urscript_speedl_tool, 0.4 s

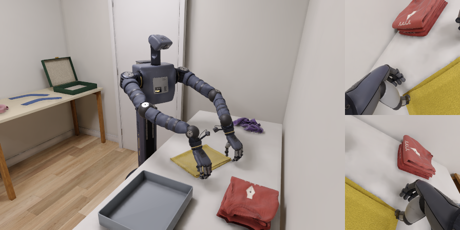R 171 704 984, -9 99 11, 61 14 -78, 36, tips 15 21 124, 21 72 125, 4 72 125, -12 73 121, -28 75 110. L 357 705 1141, -9 99 12, -61 -14 78, 36, tips 15 -21 124, 21 -73 126, 4 -72 126, -13 -73 122, -27 -75 109. Base. Camera 742, 1 36 93, 100 -2 0

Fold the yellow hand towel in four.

speedl(in_tool([0.000, -0.021, -0.072, -0.11, -0.01, -0.14]), a=5) # right
rq_move(159) # right
set_thumb([0.000, 0.000, 0.000]) # right
set_index([0.000, 0.000, 0.000]) # right
set_middle([0.000, 0.000, 0.000]) # right
set_ring([0.000, 0.000, 0.000]) # right
set_little([0.000, 0.000, 0.000]) # right
speedl(in_tool([0.001, 0.017, -0.073, 0.12, -0.01, 0.12]), a=5) # left
rq_move(158) # left
set_thumb([0.000, 0.000, 0.000]) # left
set_index([0.000, 0.000, 0.000]) # left
set_middle([0.000, 0.000, 0.000]) # left
set_ring([0.000, 0.000, 0.000]) # left
set_little([0.000, 0.000, 0.000]) # left
set_base([0.000, 0.000, 0.000])
